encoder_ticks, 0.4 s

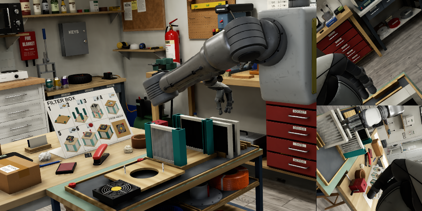R joints 19 68 6 94 104 -77 -87, 624 -522 342, 57 1 -82, 5 100 5, 25, tips 14 22 134, 16 80 135, 7 47 80, -11 43 71. L joints 64 16 -68 100 65 -60 0, 512 -196 201, 0 0 -100, 2 100 0, 28, tips 15 -29 134, 25 -73 136, 7 -73 135, -11 -44 72. Torso joints 802. Base. Camera -586 1201 617, 72 -66 -21, -69 -72 -7
2269,2826,2120,3120,3227,1177,1061,25,14,22,134,16,80,135,7,47,80,-11,43,71,2772,2227,1272,3186,2791,1362,2046,28,15,-29,134,25,-73,136,7,-73,135,-11,-44,72,802,0,0,2048

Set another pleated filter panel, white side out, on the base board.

2269,2825,2120,3119,3228,1176,1060,25,14,22,135,16,79,135,7,47,80,-11,44,70,2769,2227,1270,3184,2789,1365,2043,28,15,-28,134,25,-73,136,7,-72,135,-11,-44,71,802,0,0,2048
